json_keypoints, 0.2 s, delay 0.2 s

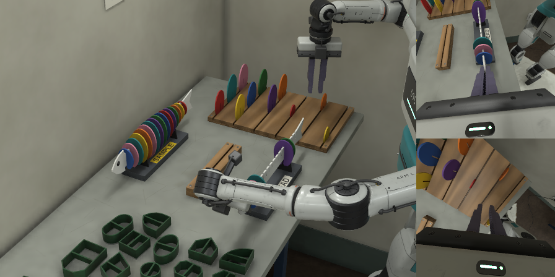R 326 -444 996, 0 0 -100, -100 -4 0, 20. L 546 82 942, -29 -64 -71, -91 41 0, 3. Base. Camera 563 1424 2007, 4 -84 -54, -100 -5 0
{"right": {"points": [326.2, -444.2, 1116.4, 346.1, -443.3, 996.4, 306.3, -444.8, 996.4]}, "left": {"points": [580.8, 158.8, 1027.0, 535.1, 86.7, 941.9, 556.0, 77.2, 941.8]}, "base": [0.0, 0.0, 0.000]}

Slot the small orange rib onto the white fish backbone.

{"right": {"points": [283.6, -540.6, 1089.6, 301.7, -547.9, 969.5, 264.8, -532.7, 969.6]}, "left": {"points": [580.4, 159.2, 1027.0, 536.0, 86.4, 941.9, 554.3, 78.1, 941.8]}, "base": [-0.1, 0.0, 0.000]}
